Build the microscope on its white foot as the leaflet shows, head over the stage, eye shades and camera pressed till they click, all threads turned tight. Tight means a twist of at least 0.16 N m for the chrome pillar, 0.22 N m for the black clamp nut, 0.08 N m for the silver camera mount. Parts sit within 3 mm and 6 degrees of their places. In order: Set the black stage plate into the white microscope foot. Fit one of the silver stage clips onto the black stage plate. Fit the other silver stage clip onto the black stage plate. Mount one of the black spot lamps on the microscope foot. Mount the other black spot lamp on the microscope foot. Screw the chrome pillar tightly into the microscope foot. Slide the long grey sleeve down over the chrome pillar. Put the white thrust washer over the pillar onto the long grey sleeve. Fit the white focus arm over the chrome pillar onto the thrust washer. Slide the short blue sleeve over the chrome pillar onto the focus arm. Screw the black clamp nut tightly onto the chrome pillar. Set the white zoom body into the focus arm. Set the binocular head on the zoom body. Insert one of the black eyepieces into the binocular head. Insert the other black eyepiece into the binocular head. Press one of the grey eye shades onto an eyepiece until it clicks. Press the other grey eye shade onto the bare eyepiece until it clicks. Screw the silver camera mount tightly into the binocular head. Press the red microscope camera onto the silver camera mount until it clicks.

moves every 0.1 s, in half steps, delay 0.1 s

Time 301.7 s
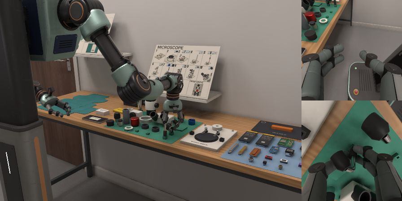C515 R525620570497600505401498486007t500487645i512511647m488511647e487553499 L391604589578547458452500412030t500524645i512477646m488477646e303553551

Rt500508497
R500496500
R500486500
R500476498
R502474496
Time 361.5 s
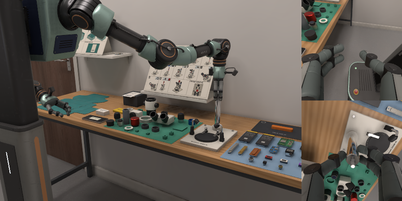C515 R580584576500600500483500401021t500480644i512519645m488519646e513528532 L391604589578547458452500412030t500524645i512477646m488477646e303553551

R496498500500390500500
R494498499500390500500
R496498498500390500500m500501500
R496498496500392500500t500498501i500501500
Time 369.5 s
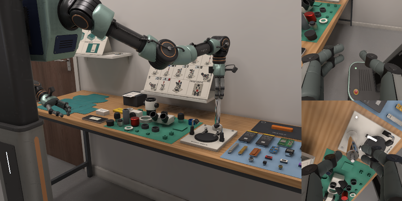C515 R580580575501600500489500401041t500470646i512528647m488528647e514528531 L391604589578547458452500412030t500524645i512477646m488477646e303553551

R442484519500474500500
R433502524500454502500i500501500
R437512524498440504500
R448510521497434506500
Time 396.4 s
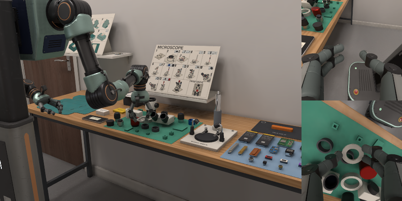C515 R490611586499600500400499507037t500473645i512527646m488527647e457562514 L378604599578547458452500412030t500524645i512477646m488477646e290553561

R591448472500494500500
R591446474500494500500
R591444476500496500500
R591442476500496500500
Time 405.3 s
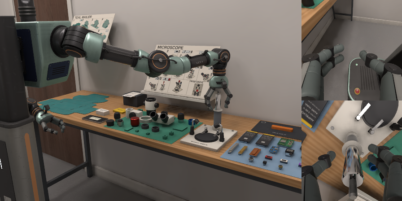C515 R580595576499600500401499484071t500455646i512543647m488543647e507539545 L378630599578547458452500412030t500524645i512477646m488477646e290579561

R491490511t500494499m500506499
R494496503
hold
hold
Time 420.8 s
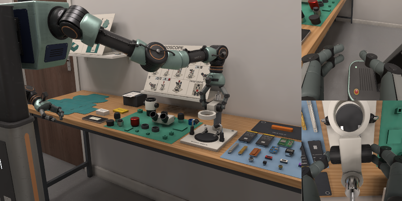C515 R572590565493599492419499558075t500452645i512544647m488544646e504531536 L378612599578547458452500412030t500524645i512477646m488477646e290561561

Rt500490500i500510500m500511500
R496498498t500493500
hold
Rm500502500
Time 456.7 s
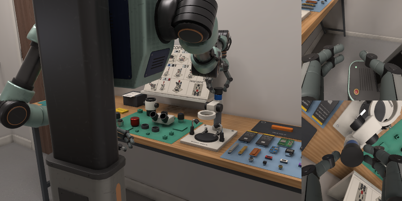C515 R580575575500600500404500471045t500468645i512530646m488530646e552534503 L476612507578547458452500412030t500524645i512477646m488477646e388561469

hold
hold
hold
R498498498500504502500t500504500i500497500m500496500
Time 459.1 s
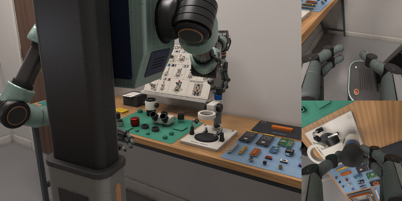C515 R580576575500600500588500548031t500475645i512522646m488523646e551534503 L476612507578547458452500412030t500524645i512477646m488477646e388561469

R498496498502612502500
R498496498500614500500
R498496500500610500500
R498496500500610500500
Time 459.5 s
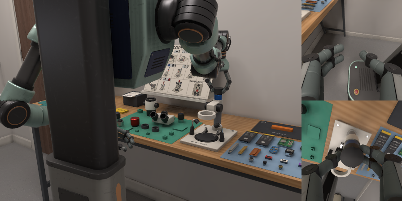C515 R580576575500600500595500470031t500475645i512522646m488523646e551534503 L476612507578547458452500412030t500524645i512477646m488477646e388561469

R498496498502612500500
R500496498502612500500
R500496498500612502500
R500496498500614502500
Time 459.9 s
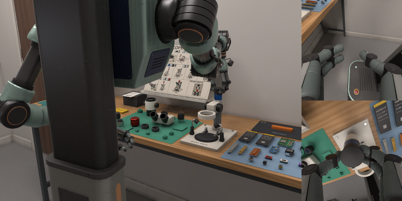C515 R580576575500600500544500410031t500475645i512522646m488523646e551534503 L476613507578547458452500412030t500524645i512477646m488477646e388561469

R500496498500604500500
R500496498502566500500
R498496498502524500500
hold
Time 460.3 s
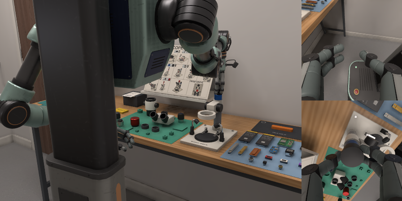C515 R580576575499600500486500401031t500475645i512522646m488523646e552534503 L476612507578547458452500412030t500524645i512477646m488477646e388561469

hold
R498496498500496500500t500510497i500492498m500490498
R498496498500492500500t500504499i500497499m500497499
R498496498500484500500t500499500i500501500m500501500
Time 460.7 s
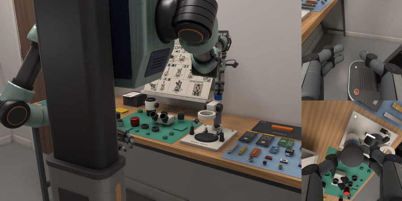C515 R580576575499600500487500401031t500475645i512523646m488523646e552534503 L476612507578547458452500412030t500524645i512477646m488477646e388561469

R498498498502472500500t500498500i500502500m500502500
R498498498502440500500t500497500i500503500m500503500
R498498498500408498500t500496500i500504500m500504500
R500498498500392498500
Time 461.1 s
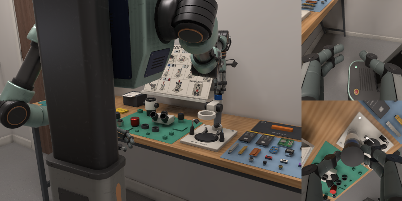C515 R580575575499600500519500402037t500472645i512526646m488526647e552534503 L476612507578547458452500412030t500524645i512477646m488477646e388561469

R500498496500390500500t500499500
R500498496500388500500
R500498496500388500500t500499500i500501500m500502500
R498498496500388500500t500499500
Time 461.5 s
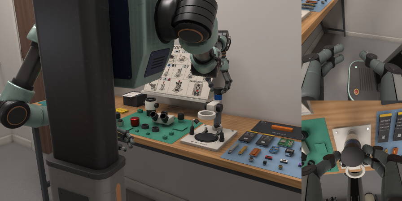C515 R580575575500600500584500446042t500470645i512528646m488528647e551534503 L476613507578547458452500412030t500524645i512477646m488477646e388561469

R498498496500390500500i500501500
R500498496502390500500i500501500
R500498496502388500500i500501500
R500498496500390500500
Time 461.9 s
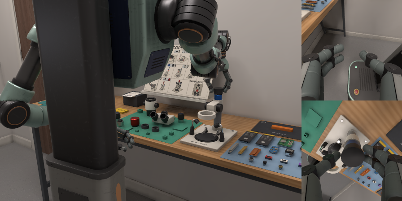C515 R580575575499600500597500523044t500469645i512529646m488530647e551534503 L476613507578547458452500412030t500524645i512477646m488477646e388561469

R500498496500392500500
R500498498500388500500
R500498498500388500500
R500498498500388498500
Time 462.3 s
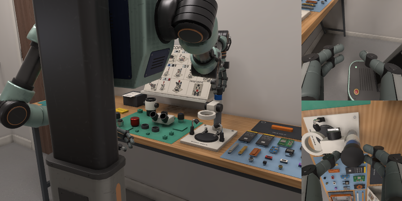C515 R580576575499600500552501585044t500469645i512530646m488530647e551534503 L476613507578547458452500412030t500524645i512477646m488477646e388561469

R502498496502388500500
R500498496500388500500
R502498496500390500500
R500498498500388500500
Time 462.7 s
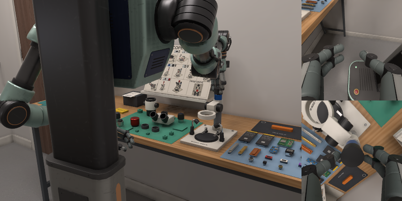C515 R580575575500600500474500597044t500469645i512530646m488530647e552534502 L476612507578547458452500412030t500524645i512477646m488477646e388561469

R500498498500390500500
R500498500502390500500
R500498498502390500500
R500498498500388498500
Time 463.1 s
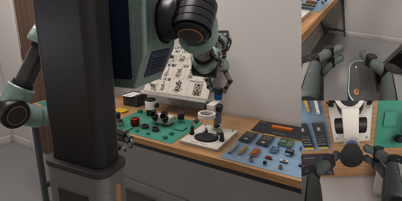C515 R580576575499600500413499549044t500469645i512530646m488530647e552534503 L476613507578547458452500412030t500524645i512477646m488477646e388561469

R500498498500390498500
R500496500500388500500
R500496498500396500500
R500498498500436500500
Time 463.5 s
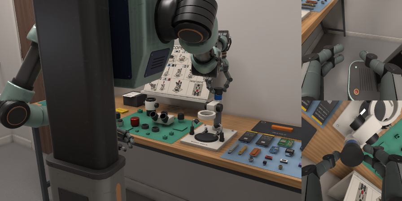C515 R580575575499600500404499471044t500469645i512530646m488530647e552534503 L476612507578547458452500412030t500524645i512477646m488477646e388561469

R498500496500476500500
hold
hold
R500498498500504500500t500504500i500496500m500496500
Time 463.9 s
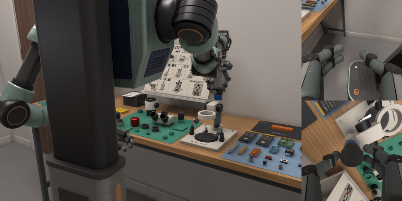C515 R580576575499600500412499453044t500469645i512530646m488530647e552534503 L476612507578547458452500412030t500524645i512477646m488477646e388561469

R502498498500508498500t500505500i500495500m500495500
R502496498502512498500m500495500
R500498496502522500500t500504500i500495500m500495500
R498498496500556500500t500500501i500501500m500495500
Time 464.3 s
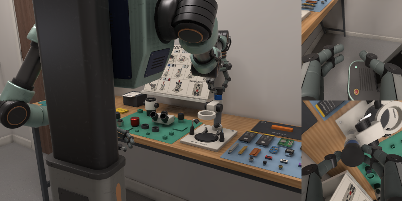C515 R580575575500600500409500459036t500473645i512526647m488526647e552534503 L476613507578547458452500412030t500524645i512477646m488477646e388561469

R500498496500590500500i500501500m500495500
R500498498500608500500t500504499i500498499m500498499
R500498496502614500500t500511496i500492498m500495498
R500498496502610500500t500515495i500489497m500490496
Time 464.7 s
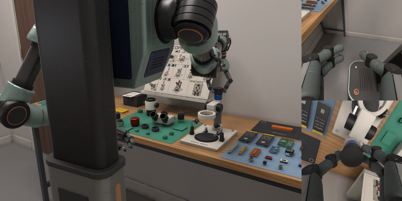C515 R580576575500600500403500523034t500474646i512525646m488524647e551534503 L476612507578547458452500412030t500524645i512477646m488477646e388561469

R498498496500610502500i500490497m500488496
R498496496500612502500t500511497i500492498m500489497
R498496496500612500500t500509498i500493499m500491498
R498496498500614500500
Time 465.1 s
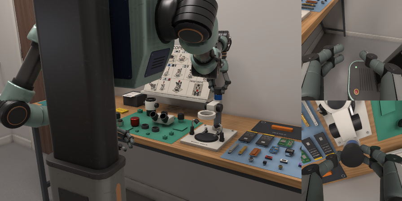C515 R580576575500600500448500585031t500475645i512523646m488524646e552534502 L477613507578547458452500412030t500524645i512477646m488477646e388561469

R498496498500612500500
R498496498500612500500
R498496498502610500500
R498496498502610500500
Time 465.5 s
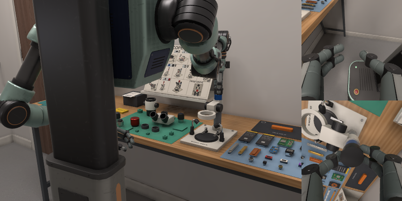C515 R580576575500600500527500596032t500475646i512523646m488523647e551534502 L476612507578547458452500412030t500524645i512477646m488477646e388561469

R498496498500610500500
R498496498500610500500
R498496498500612500500
R498498498500610500500
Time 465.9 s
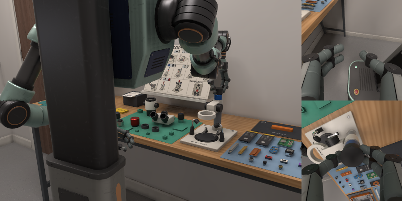C515 R580576575500600500588500548032t500475646i512523646m488523647e551535502 L476613507578547458452500412030t500524645i512477646m488477646e388561469

R500496498500612500500
R500496498502612500500
R500498498502612500500
R500496498502610500500
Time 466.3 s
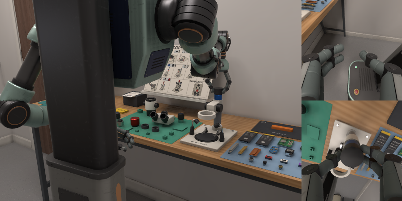C515 R580576575500600500595500469031t500475646i512523646m488524647e551534503 L476613507578547458452500412030t500524645i512477646m488477646e388561469

R500496498500610502500
R500498500500612502500
R500498498500614500500
R500496498502614500500
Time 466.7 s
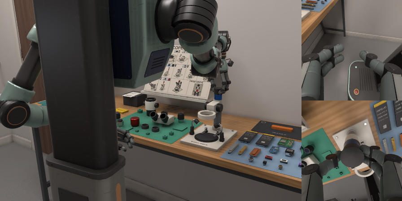C515 R580576575500600500545500411031t500475646i512523646m488524647e551534503 L476612507578547458452500412030t500524645i512477646m488477646e388561469

R500496498502604500500t500510497i500493498
R500498498502566500500
R500496498500526500500
hold
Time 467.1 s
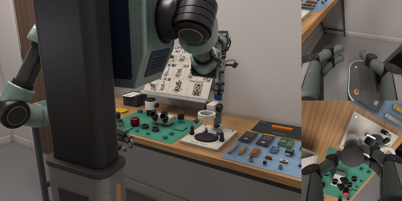C515 R580576575500600500486500401031t500475646i512523646m488524647e551534503 L476612507578547458452500412030t500524645i512477646m488477646e388561469

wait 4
R500494498
hold
hold
R500494498502496500500t500507498i500494498m500493498 L517494514498502498500
R500496498502492500500t500502499i500498499m500498499 L535488531497502494500
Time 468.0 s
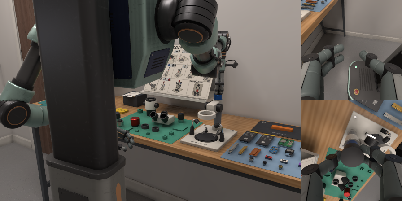C515 R580576575500600500486500401031t500475646i512523646m488524647e551534503 L476613507578547458452500412030t500524645i512477646m488477646e388561469

R500496498500484500500t500499500i500501500m500501500 L554482549495502491500
R500494498500472500500t500498500i500502500m500502500 L567478561495504489500
R500496498500440500500t500497500i500503500m500503500 L574476565495504489500
R498498498500408500500t500496500i500504500m500504500 L576474567493504487500
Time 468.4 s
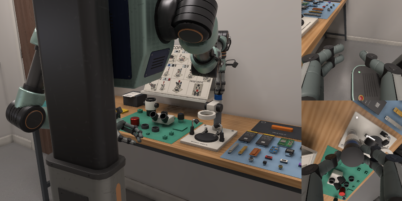C515 R580576575500600500498500400035t500473646i512525646m488525647e552534503 L487609517579541455450500413030t500524645i512477646m488477646e400569476

R498498496500394500500t500496500i500505500m500505500 L576474567493504487500
R498498496500388500500i500503500 L578474570493504487500
R498500496500390498500i500502500m500502500 L576476567493504489500
R498498496500388498500 L576474569493504489500
